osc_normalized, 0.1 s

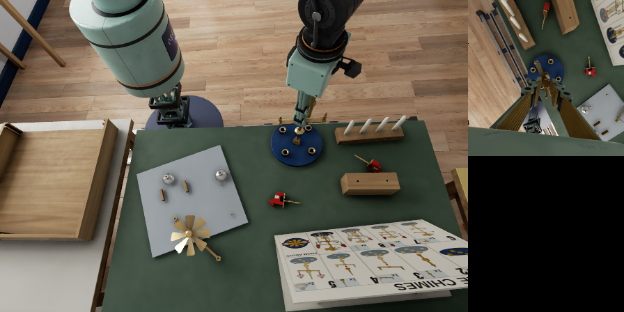R 586 -395 976, 0 0 -100, -50 -87 0, 24. Camera 466 -801 1602, -10 41 -91, 99 3 -10

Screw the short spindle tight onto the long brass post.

[0.000, 0.000, 0.000, 0.002, 0.000, -0.238, 0.85]
